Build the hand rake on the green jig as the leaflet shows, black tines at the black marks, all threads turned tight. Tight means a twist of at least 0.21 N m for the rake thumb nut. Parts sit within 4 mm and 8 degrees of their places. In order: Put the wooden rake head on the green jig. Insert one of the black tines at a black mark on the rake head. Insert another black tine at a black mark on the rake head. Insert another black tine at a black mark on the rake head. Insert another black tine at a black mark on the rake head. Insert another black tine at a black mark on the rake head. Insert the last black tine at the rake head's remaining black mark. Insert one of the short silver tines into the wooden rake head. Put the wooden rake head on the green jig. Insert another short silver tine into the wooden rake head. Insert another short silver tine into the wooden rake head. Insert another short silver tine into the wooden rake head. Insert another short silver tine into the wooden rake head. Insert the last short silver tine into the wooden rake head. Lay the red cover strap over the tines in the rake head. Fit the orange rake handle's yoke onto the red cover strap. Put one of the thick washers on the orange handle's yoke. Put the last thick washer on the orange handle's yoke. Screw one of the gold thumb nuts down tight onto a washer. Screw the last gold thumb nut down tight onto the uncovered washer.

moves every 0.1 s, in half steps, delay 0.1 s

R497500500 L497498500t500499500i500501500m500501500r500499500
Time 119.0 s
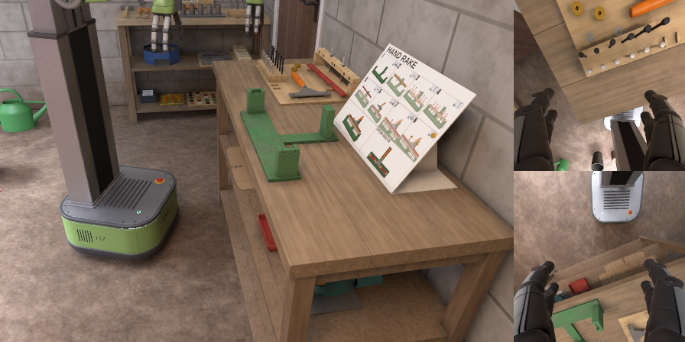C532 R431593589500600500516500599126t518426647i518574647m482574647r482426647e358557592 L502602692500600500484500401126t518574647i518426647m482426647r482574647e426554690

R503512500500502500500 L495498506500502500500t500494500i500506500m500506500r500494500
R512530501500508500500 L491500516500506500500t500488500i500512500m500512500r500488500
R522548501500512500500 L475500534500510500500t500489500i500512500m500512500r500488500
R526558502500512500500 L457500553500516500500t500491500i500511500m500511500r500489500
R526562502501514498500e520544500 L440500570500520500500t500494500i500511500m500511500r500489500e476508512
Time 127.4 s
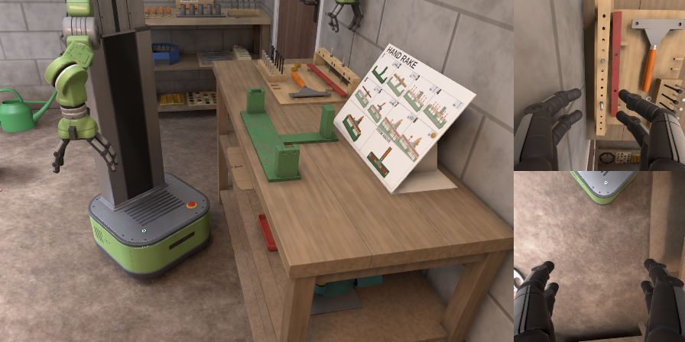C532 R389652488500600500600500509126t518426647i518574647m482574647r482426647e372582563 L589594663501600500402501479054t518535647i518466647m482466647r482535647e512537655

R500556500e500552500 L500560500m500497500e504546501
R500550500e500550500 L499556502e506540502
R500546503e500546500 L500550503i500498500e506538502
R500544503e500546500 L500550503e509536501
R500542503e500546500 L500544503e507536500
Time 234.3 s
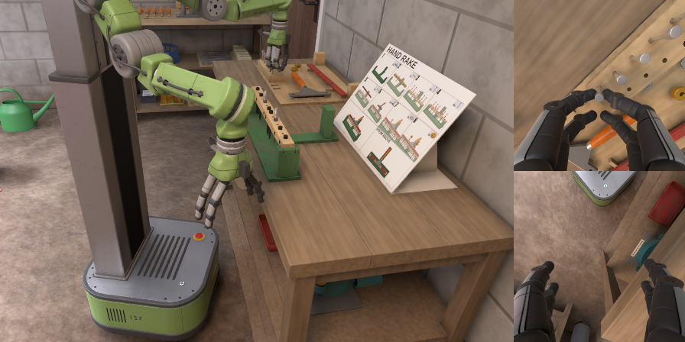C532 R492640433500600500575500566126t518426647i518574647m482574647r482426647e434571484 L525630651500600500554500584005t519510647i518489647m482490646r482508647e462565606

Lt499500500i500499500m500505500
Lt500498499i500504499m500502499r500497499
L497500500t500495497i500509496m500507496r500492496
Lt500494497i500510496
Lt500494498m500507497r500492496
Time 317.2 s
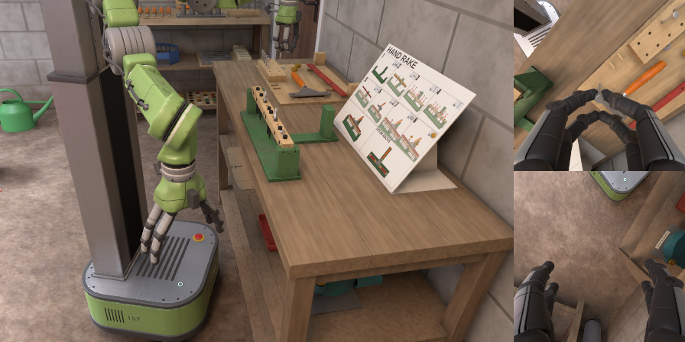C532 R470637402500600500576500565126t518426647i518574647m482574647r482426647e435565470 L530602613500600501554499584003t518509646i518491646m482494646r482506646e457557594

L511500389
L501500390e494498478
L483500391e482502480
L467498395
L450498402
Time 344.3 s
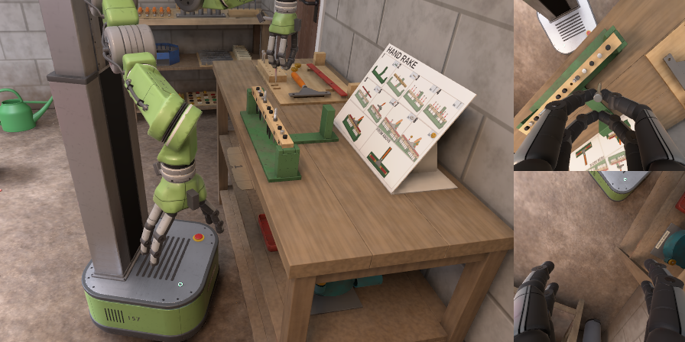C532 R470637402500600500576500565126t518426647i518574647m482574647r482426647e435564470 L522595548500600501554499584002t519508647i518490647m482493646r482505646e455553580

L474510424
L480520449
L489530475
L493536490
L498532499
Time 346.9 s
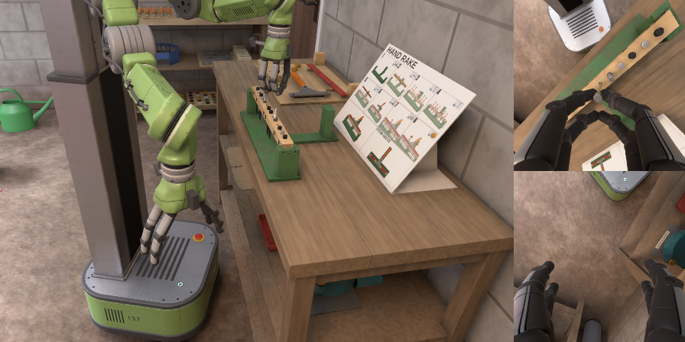C532 R470637402500600500576500565126t518426647i518574647m482574647r482426647e435564470 L517609533498600496554504584002t519508647i518490647m482493646r482505646e455558577

L498550503
L498542503498500496500
L499526502t500497499i500505498m500503499r500497499
Lt500501500i500501500m500501500r500499500
Li500499500m500499500r500501500
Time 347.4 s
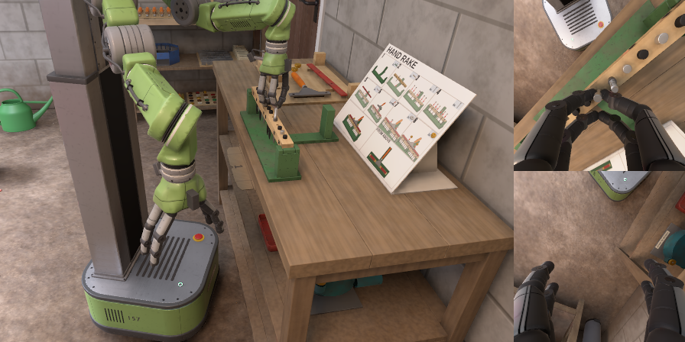C532 R470637402500600500576500565126t518426647i518574647m482574647r482426647e435564470 L517619533500600495554504584002t519507646i518489647m482493646r482505646e453563578

Lt500502500i500498500m500498500r500502500
Lt500503500i500497500m500498500r500502500
Lt500504500i500497500m500497500r500503500
Lt500510501i500491500m500492500r500510500
Lt500511501i500490500
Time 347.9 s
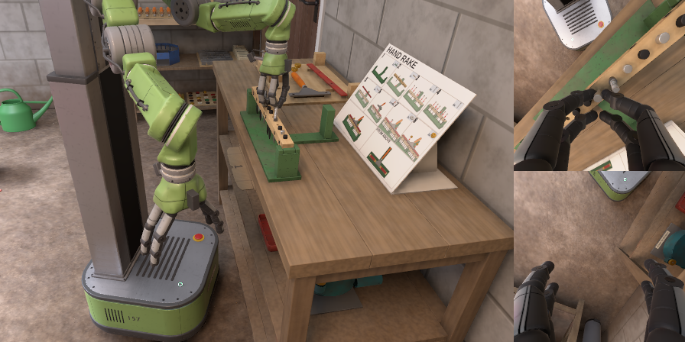C532 R470637402500600500576500565126t518426647i518574647m482574647r482426647e435564470 L517619532500600495554504584007t519510646i518487647m482490646r482508646e453563578

Lt500511501i500491500
Lt500509501i500498500
L498502503i500503500
Lm500499500r500501500
Lt499504502
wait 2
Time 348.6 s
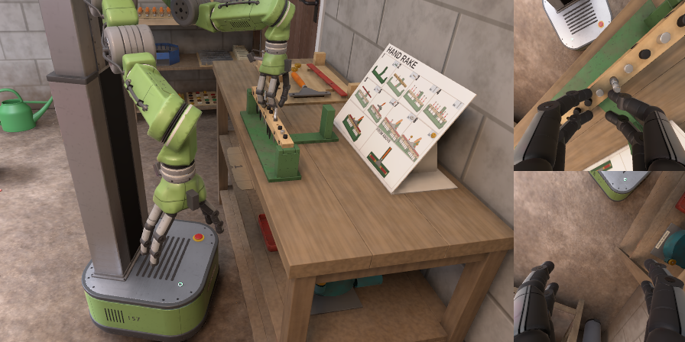C532 R470637402500600500576500565126t518426647i518574647m482574647r482426647e435564470 L517619532500600495554504584021t519519646i518482647m482483646r482517646e453563578

L499480504
L500458507t500505502i500499500m500498500r500502500
L504446515t501500500
L506450529t501497499m500499500r500501500
L514464552t500496499
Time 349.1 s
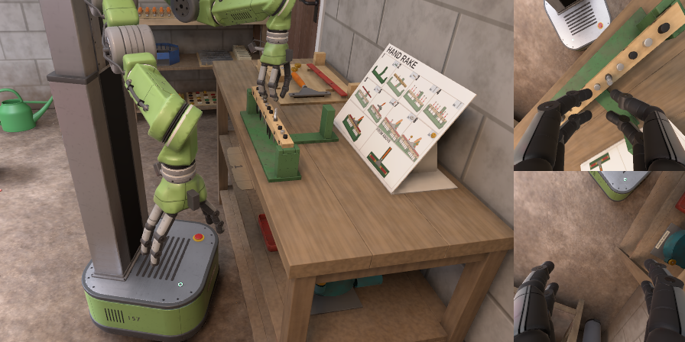C532 R470637402500600500576500565126t518426647i518574647m482574647r482426647e435564470 L518611534500600495554504584025t518523647i518482647m482481646r482519647e453561578

L521482577
L530494596
L534498606503500500500
L535498612
L533498611
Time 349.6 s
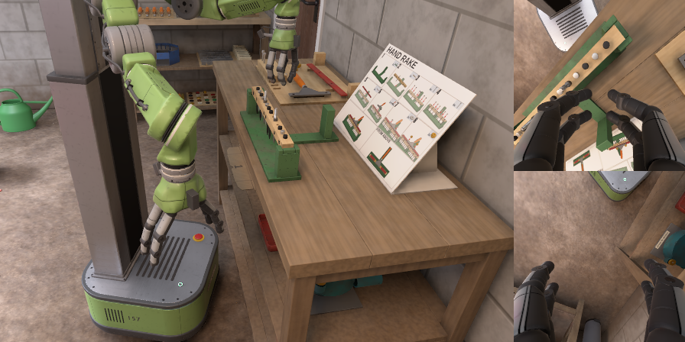C532 R470637402500600500576500565126t518426647i518574647m482574647r482426647e435564470 L525607556500600495554504584022t518519647i518481647m482481646r482519647e452559582

L531498611503500500500
L529500613
L521500614
L513500615
L500500616503500500500
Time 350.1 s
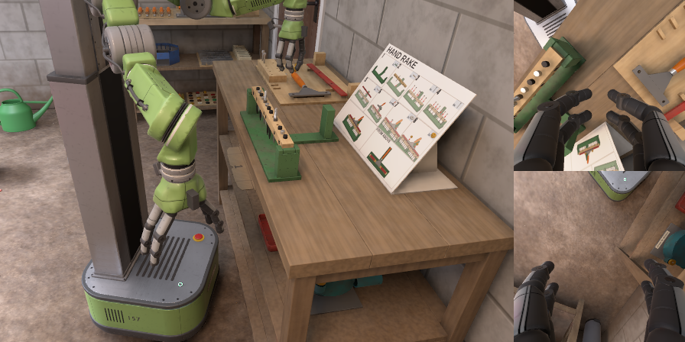C532 R470637402500600500576500565126t518426647i518574647m482574647r482426647e435564470 L532607585500600496554504584022t518519647i518481647m482481646r482519647e456560587

L492500617
Re500498500 L483498616e504512522
L478498615503500500500
L477500614
L478500612504500501500
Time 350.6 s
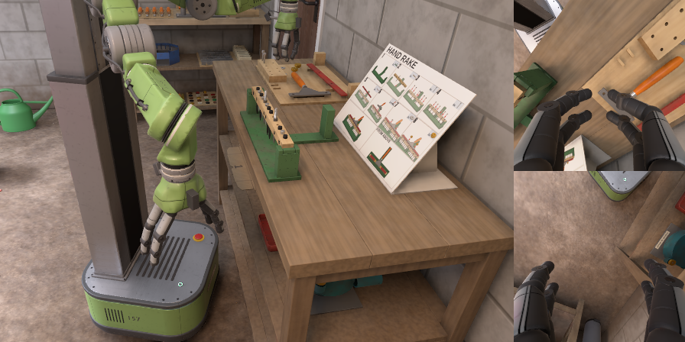C532 R470637402500600500576500565126t518426647i518574647m482574647r482426647e435564470 L529607615500600496554503584022t518519647i518481647m482481646r482519647e457562593

L477500614
L479498614
L479498614503500500500
L479500614
L479500614
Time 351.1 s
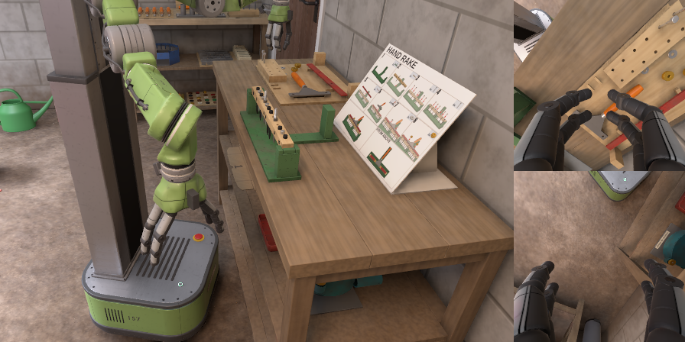C532 R470637402500600500576500565126t518426647i518574647m482574647r482426647e435564470 L524607644500600498554502584022t518519647i518481647m482481646r482519647e461562602

L481498615
L481498615504500501500
L481500612
L482504603
L485512588504500498500
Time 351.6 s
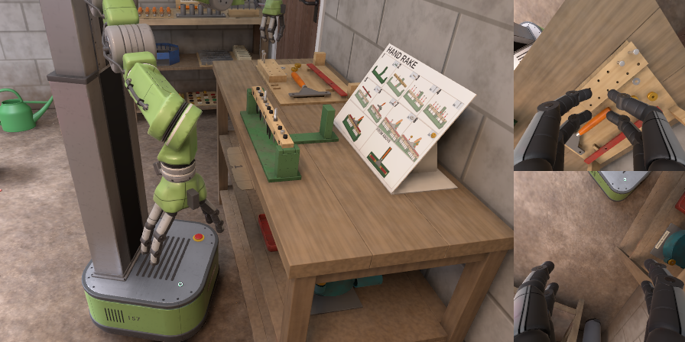C532 R470637402500600500576500565126t518426647i518574647m482574647r482426647e435564470 L519608674499600498554502584022t518519647i518481647m482481646r482519647e467559618

L490530565
Re500508500 L494546543e502504514
L498558520
L498564506
L501562498
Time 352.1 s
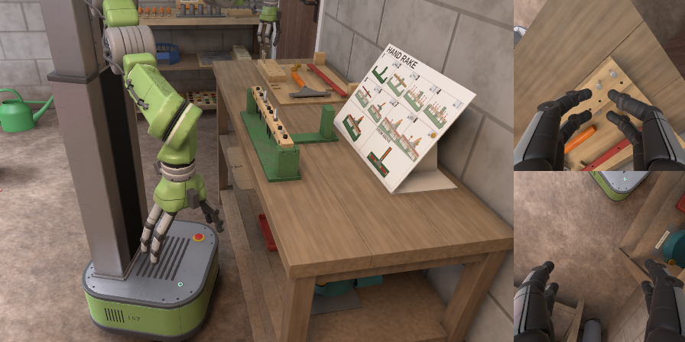C532 R470636402500600500576500565126t518426647i518574647m482574647r482426647e435565470 L517618687500600499554501584022t518519647i518481647m482481646r482519647e469559627

L500552497
L500538497
L498526499
L500512500
L498504499
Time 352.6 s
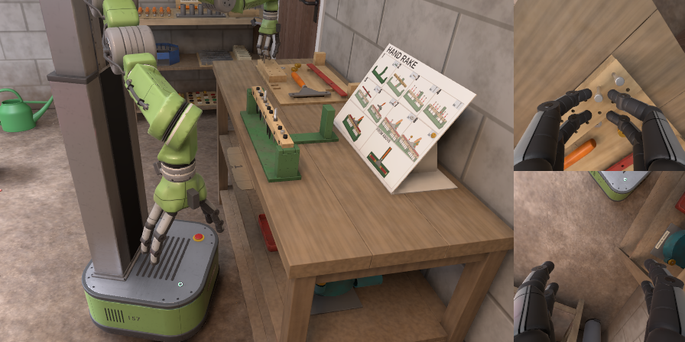C532 R470636402500600500576500565126t518426647i518574647m482574647r482426647e435565470 L517629687500600500554500584022t518519647i518481647m482481646r482519647e469563627

hold
hold
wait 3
L500498497
L498498496
hold
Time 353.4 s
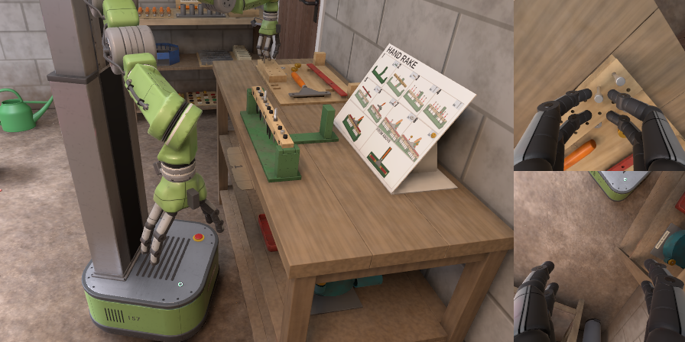C532 R470636402500600500576500565126t518426647i518574647m482574647r482426647e435565470 L517630686500600500554500584022t518519647i518481647m482481646r482519647e469563626

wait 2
L500500500t500498499i500503499m500502499r500498499
L500500500500498500500t500495498i500507498m500506498r500493498
L498500499t500495500i500505500m500504500r500496500
Lt500497501r500497501
Lt500498501i500502501m500502501r500498501
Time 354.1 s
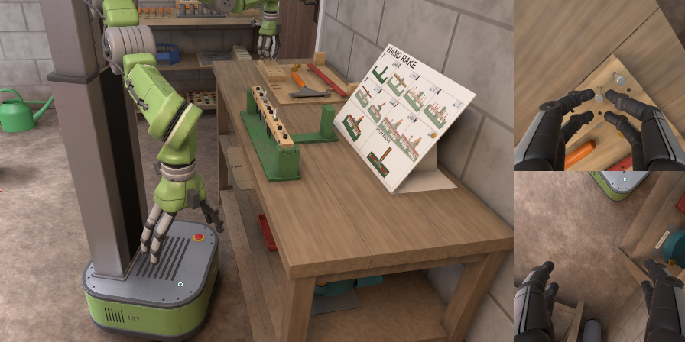C532 R470636402500600500576500565126t518426647i518574647m482574647r482426647e435565470 L517630686500600500554500584013t518515645i518486645m482485645r482515645e469563626

L498498499t500496501i500504501m500503501r500496501
Lt500495500i500505500m500504500r500495500
Lt500495500i500505500m500505500r500495500
Lt500494500i500506500m500505500r500494500
Lt500499500i500501500m500505500r500495500
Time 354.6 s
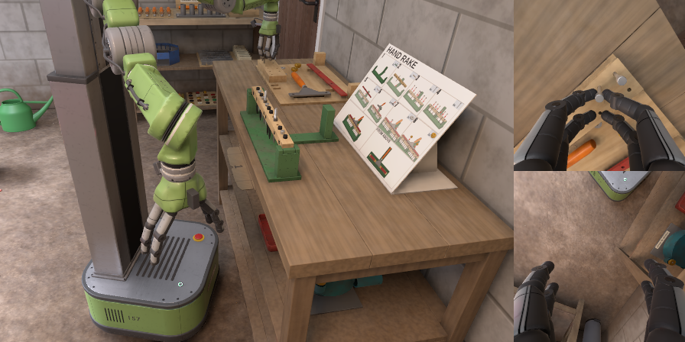C532 R470636402500600500576500565126t518426647i518574647m482574647r482426647e435565470 L517630686500600500554500584005t518510647i518490647m482489646r482510647e469563626

Lt500500499m500505500r500495500
Lt500496498i500506498m500502499r500498499
Lt500492497i500511496m500506497r500493496
Lt500491497i500511496m500507496
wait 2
L498476499
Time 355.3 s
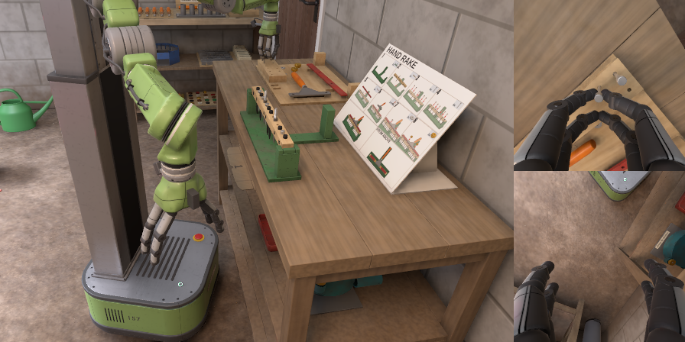C532 R470636402500600500576500565126t518426647i518574647m482574647r482426647e435565470 L517630686500600500554500584002t518508647i518490648m482493646r482506646e469563626

L498454499
L498436499
L498430496
L501432481
L504442461
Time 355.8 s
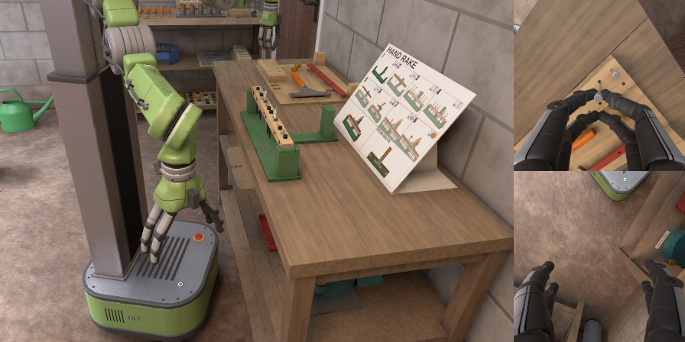C532 R470636402500600500576500565126t518426647i518574647m482574647r482426647e435565470 L517619686500600501554499584002t518508647i518490648m482493646r482506646e469560626

L510444435
L514444416
L516452400
L515464390
L516480386
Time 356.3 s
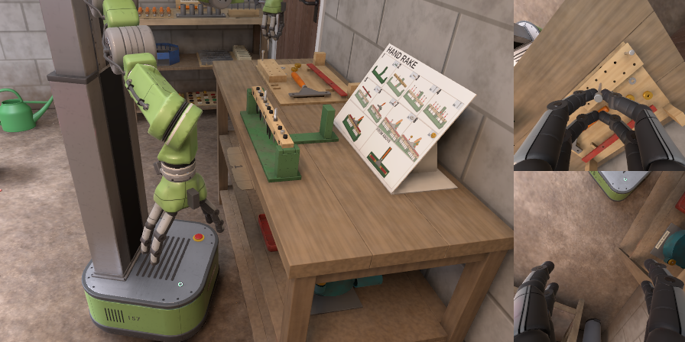C532 R470636402500600500576500565126t518426647i518574647m482574647r482426647e435565470 L520604669500600501554499584002t518508647i518490648m482493646r482506646e466558615

L517492384
L519500385
L519502385
L519502385
L519502385
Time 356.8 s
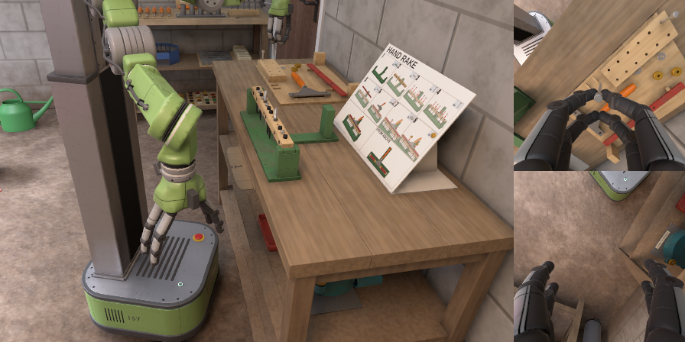C532 R470637402500600500576500565126t518426647i518574647m482574647r482426647e435565470 L525602639500600501554499584002t518508647i518490648m482493646r482506646e460557601

L520502384
L522502385
L522500385
L519502385
L514502385
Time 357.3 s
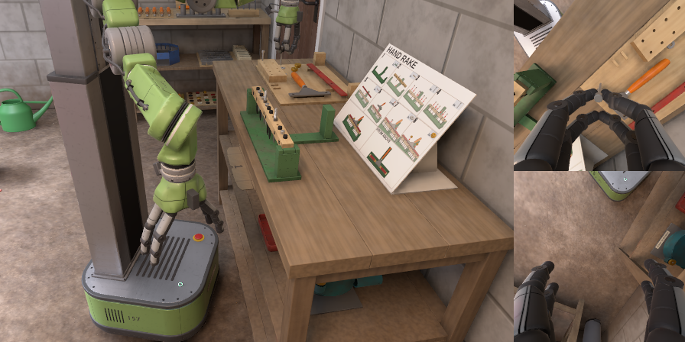C532 R470637402500600500576500565126t518426647i518574647m482574647r482426647e435565470 L531602610500600501554499584002t518508647i518490648m482493646r482506646e457556592

L509500385
L500500384
L493500384
L487500385
L481500387
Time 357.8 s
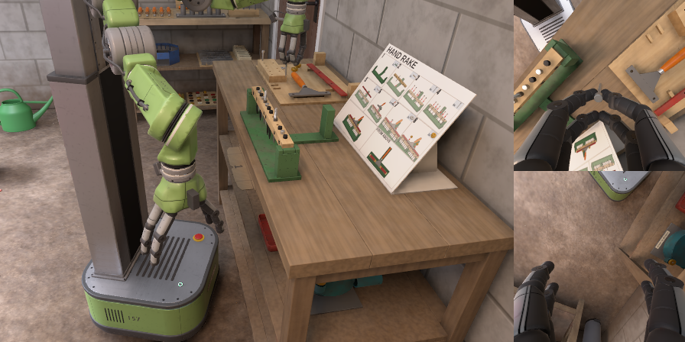C532 R470637402500600500576500565126t518426647i518574647m482574647r482426647e435565470 L532602580500600501554499584002t518508647i518490648m482493646r482506646e457554586

L478500388
L476502386
L479500386t500494498i500512495
L478500388
L478498388
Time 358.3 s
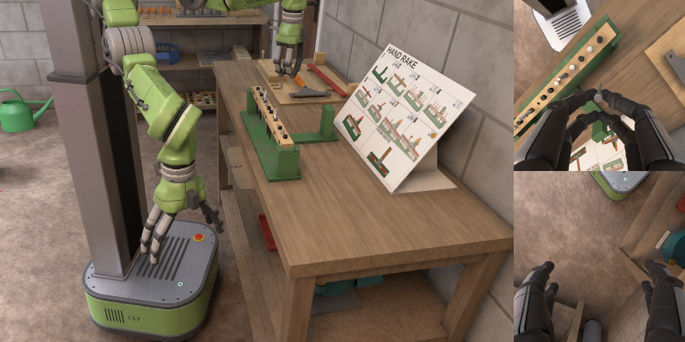C532 R470637402500600500576500565126t518426647i518574647m482574647r482426647e435565470 L527602550500600501554499584002t518508647i518490648m482493646r482506646e457552579

L477498389
L478498390
L480500399
L484500419
L488502442
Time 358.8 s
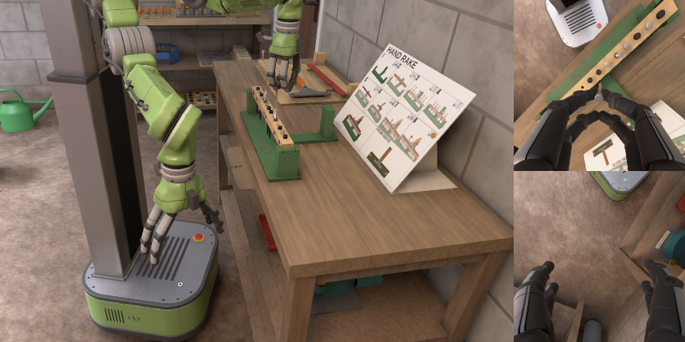C532 R470637402500600500576500565126t518426647i518574647m482574647r482426647e435565470 L522602521500600501554499584002t518509647i518491648m482493646r482506646e462549568

L492508470
L497512490
L497510500
L498504503
L498502503
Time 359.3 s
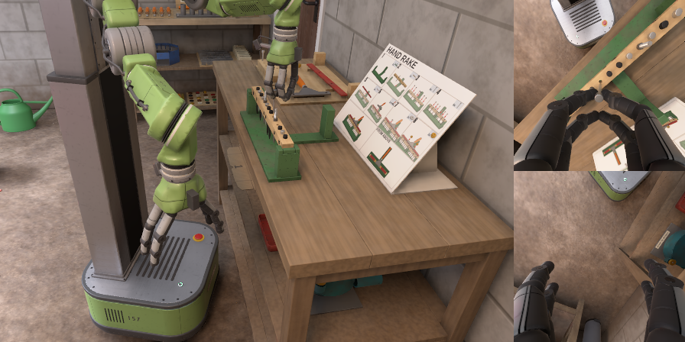C532 R470637402500600500576500565126t518426647i518574647m482574647r482426647e435565470 L521604513500600500554500584002t518509647i518491648m482493646r482506646e464549564

hold
hold
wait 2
L499498504
hold
L499498504
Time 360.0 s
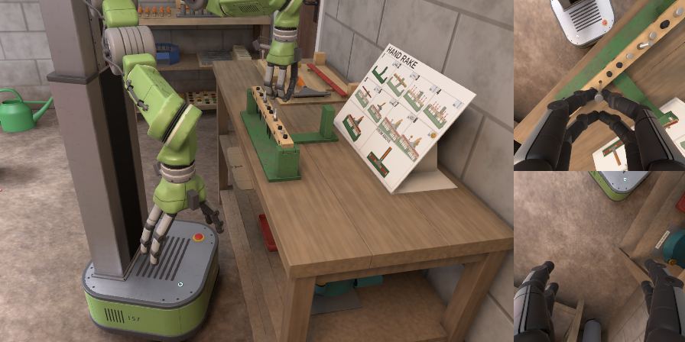C532 R470637402500600500576500565126t518426647i518574647m482574647r482426647e435565470 L521605513500600500554500584002t518509647i518491648m482493646r482506646e464549565

hold
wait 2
L498508503496500502500
L498516503492500504500
L498522503
L499526504
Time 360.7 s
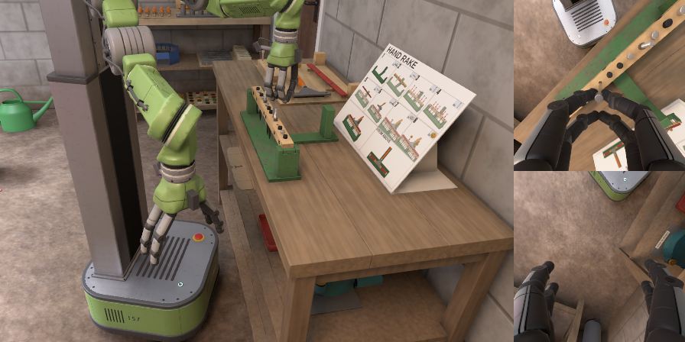C532 R470637402500600500576500565126t518426647i518574647m482574647r482426647e435565470 L521606513498600498554503584002t518509647i518491648m482493646r482506646e464550565

L498540503500500497500
L498550503498500496500
L498546503496500495500
L498534503t500495498i500508497m500504498r500495498
L499518502t500498499i500503499m500501499r500498499
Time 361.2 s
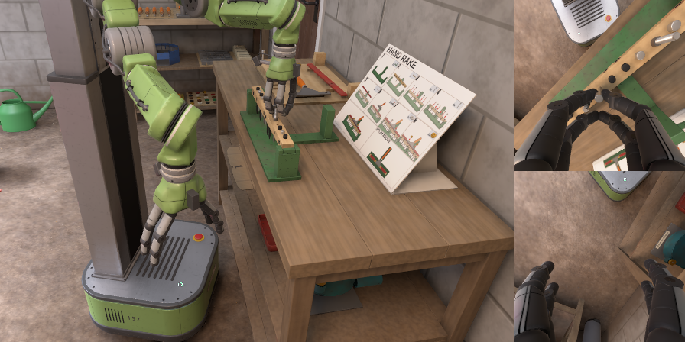C532 R470637402500600500576500565126t518426647i518574647m482574647r482426647e435565470 L521617513500600496554504584002t518509647i518491648m482493646r482506646e462555567

L499506502t500501500i500499500m500499500r500501500
Lt500502500i500499500m500499500r500502500
Lt500503500i500498500m500498500r500502500
Lt500504500i500497500m500498500r500503500
Lt500507501i500493500m500494500r500506500
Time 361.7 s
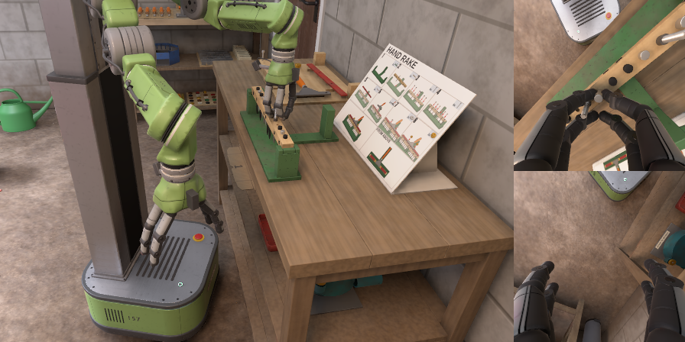C532 R470637402500600500576500565126t518426647i518574647m482574647r482426647e435565470 L521619513500600495554504584004t519509647i518490647m482492646r482507646e462556567

Lt500511500i500490499m500492500r500509500
L498502503t500511501i500490500m500493501
Lt500510501
Lt500508501i500499500
Li500502500
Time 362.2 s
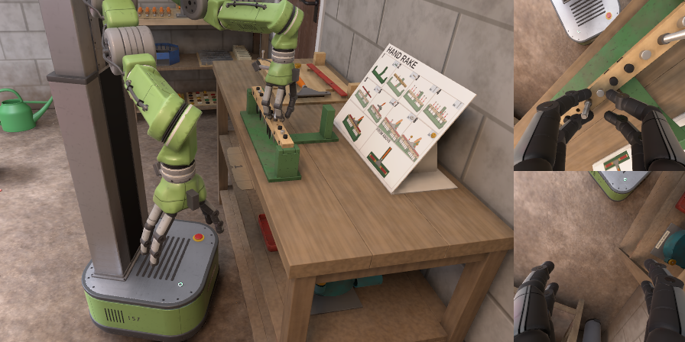C532 R470637402500600500576500565126t518426647i518574647m482574647r482426647e435565470 L521619513500600495554504584021t519517646i518480647m482484647r482516646e462556567

Lt500505502i500503500
hold
Lt500505501m500501499
L499498504t500498500i500507498m500506498r500494499
L499480504t500496499i500508497m500507497r500493498
L498458506t500499501i500498500m500496501r500503501
L501444516r500506501
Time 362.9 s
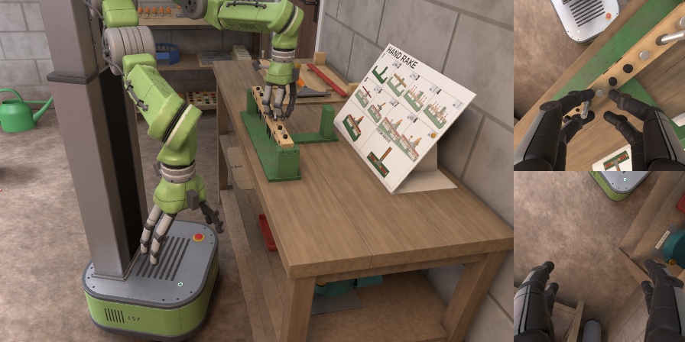C532 R470637402500600500576500565126t518426647i518574647m482574647r482426647e435565470 L521618514500600496554503584016t519519646i518487645m482487645r482513645e462555567

L502448531m500493502
L508464557
L513484581
Re501498498 L516494601502500501500e486518537
L518498612e485522538
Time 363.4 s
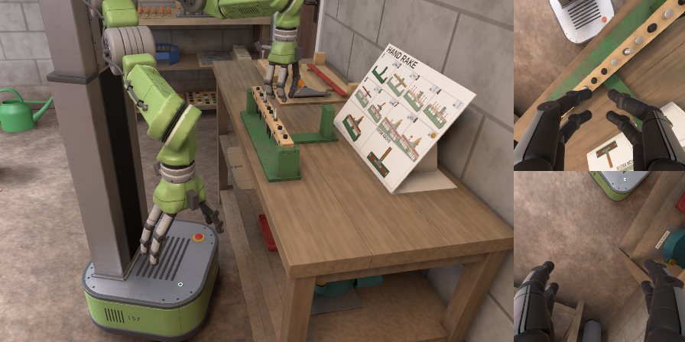C532 R470637402500600500576500565126t518426647i518574647m482574647r482426647e435565470 L523607524501600495554504584022t519519647i518482646m482481647r482519646e460552572

L520500616
L520500616
L520500616503500500500
L519500617
L520498616
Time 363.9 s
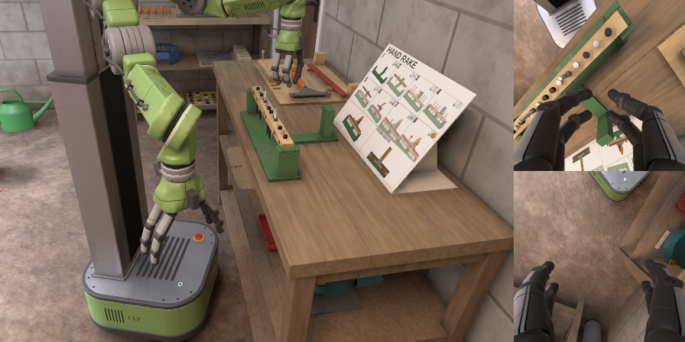C532 R470637402500600500576500565126t518426647i518574647m482574647r482426647e435565470 L528607553500600495554504584022t519519647i518482646m482481647r482519646e456556581

L519500617503500500500
L516500618
L510500616
L503498616503500500500
L494498617
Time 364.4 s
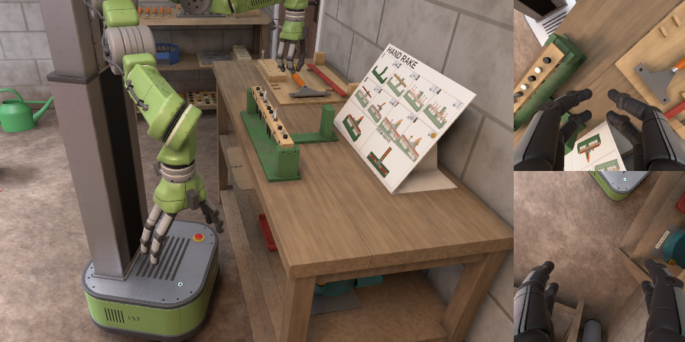C532 R470637402500600500576500565126t518426647i518574647m482574647r482426647e435565470 L533607583500600496554503584022t519519647i518482646m482481647r482519646e456557587

L487500617
L480500616503500500500
L477500617
L476498616
L477500614503500500500
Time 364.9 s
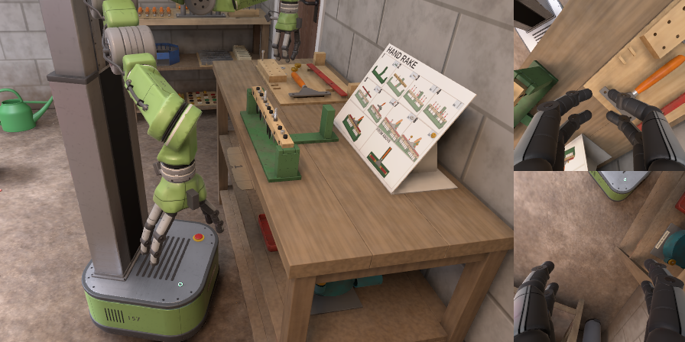C532 R470637402500600500576500565126t518426647i518574647m482574647r482426647e435565470 L529607613500600497554503584022t519519647i518482646m482481647r482519646e457558593

L478500615
L478500615
L478498615504500501500
L480498616
L480498616
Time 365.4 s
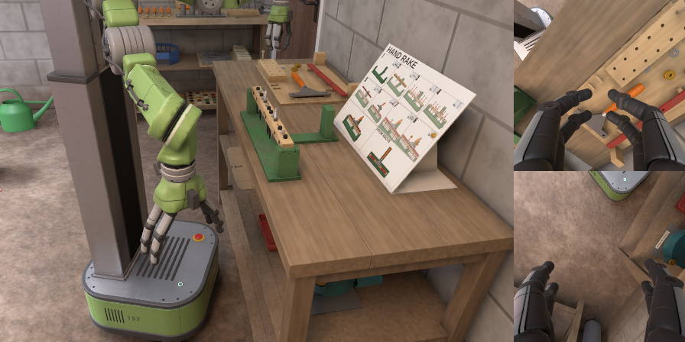C532 R470637402500600500576500565126t518426647i518574647m482574647r482426647e435565470 L524607643500600498554502584022t519519647i518482646m482481647r482519646e460558603

L480500616
L481500615
L481498615
L481498615
L484504604
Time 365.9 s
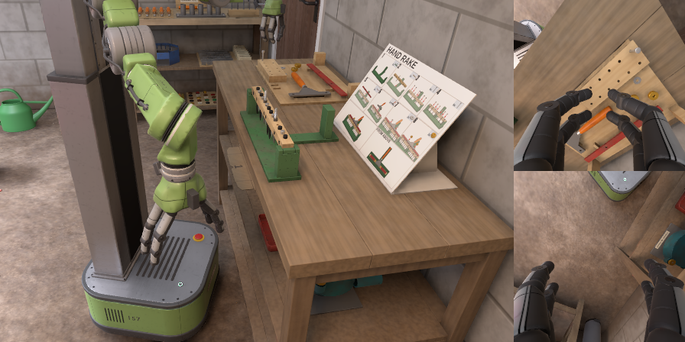C532 R470637402500600500576500565126t518426647i518574647m482574647r482426647e435565470 L519607673500600498554502584022t519519647i518482646m482481647r482519646e467556619

L486512591504502501500
L490528569
L494544545
L496560522
L498564506
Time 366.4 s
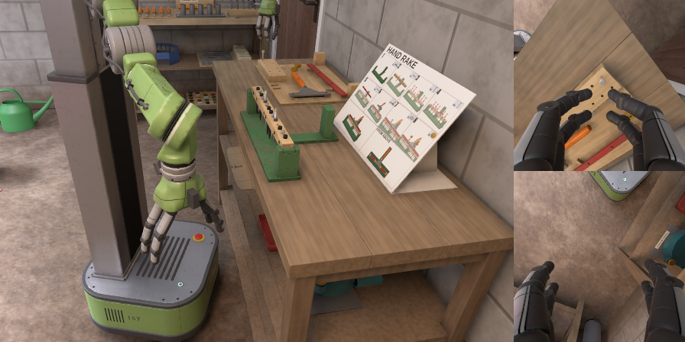C532 R470636402500600500576500565126t518426647i518574647m482574647r482426647e435565470 L515613694499600499555502584022t519519647i518482646m482481647r482519646e471553633

L500562497
L502552497
L501540498
L498526499501500498500
L498512499
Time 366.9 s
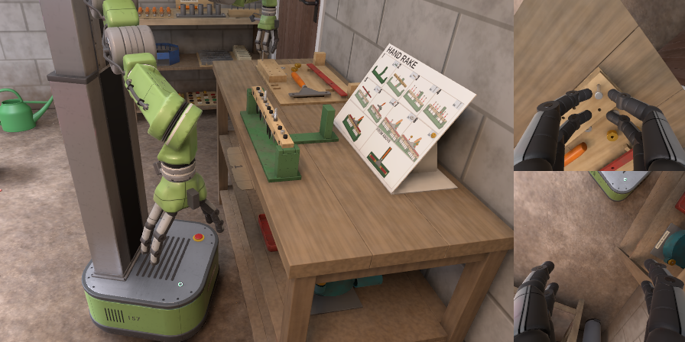C532 R470636402500600500576500565126t518426647i518574647m482574647r482426647e435565470 L515628695499600499555501584022t519519647i518482646m482481647r482519646e471558634

hold
L500500497
hold
hold
hold
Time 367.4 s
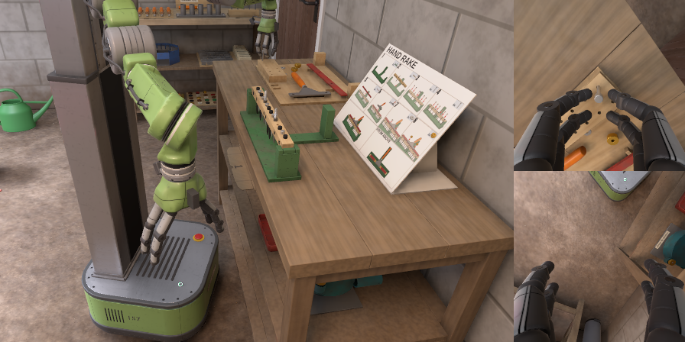C532 R470636402500600500576500565126t518426647i518574647m482574647r482426647e435565470 L515630695500600500555500584022t519519647i518482646m482481647r482519646e471558633

hold
hold
L497498498
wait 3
Lt500497499i500502499m500503499r500497499
L498500499500498500500t500495498i500506498m500507498r500494498
Lt500495500i500504500m500505500r500496500
Lm500504501r500497501
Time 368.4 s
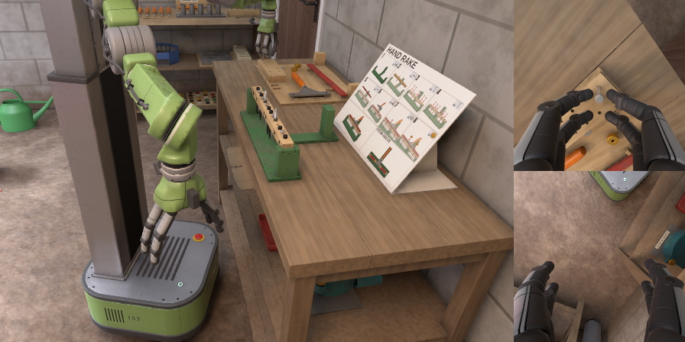C532 R470636402500600500576500565126t518426647i518574647m482574647r482426647e435565470 L515630695500600500554500584016t519516646i518485645m482485646r482516645e471558633

Lt500497501i500502501m500503501r500498501
Lt500496500i500503500m500504500r500496500
Lt500495500i500504501m500505500r500495500
Lt500495500i500504500m500505500
Lt500495500i500504500m500505500r500496500
Lt499500500i500501500m500505500r500495500
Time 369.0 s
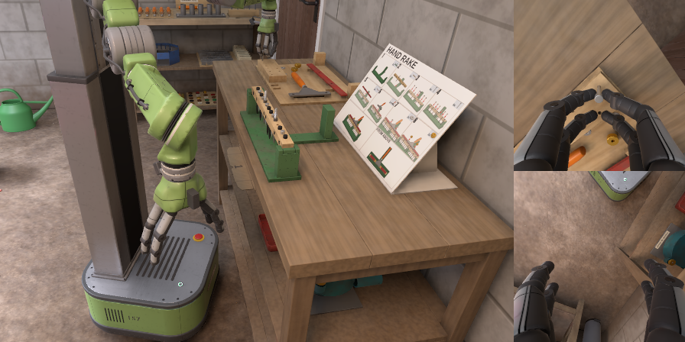C532 R470636402500600500576500565126t518426647i518574647m482574647r482426647e435565470 L515630695500600500554500584005t519510647i518488647m482491647r482510646e471558633

Lt500501500
Lt500498499i500502499m500501499r500499499
Lt500493498i500507497m500506497r500495497
Lt500492497i500509496m500508496r500493496
Lt500494498
